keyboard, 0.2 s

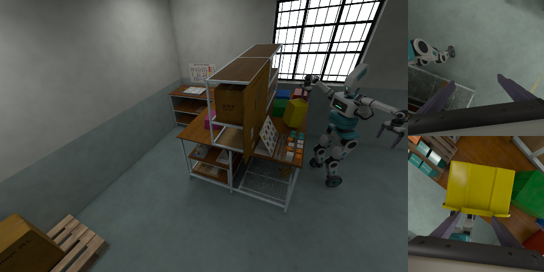R 1108 959 1914, 5 100 0, -6 0 100, 92. L 1439 1046 1150, 0 100 0, 7 0 -100, 128. Base. Camera 2210, -6 58 81, 99 11 0

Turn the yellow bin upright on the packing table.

R> a33 s2 l1 x8
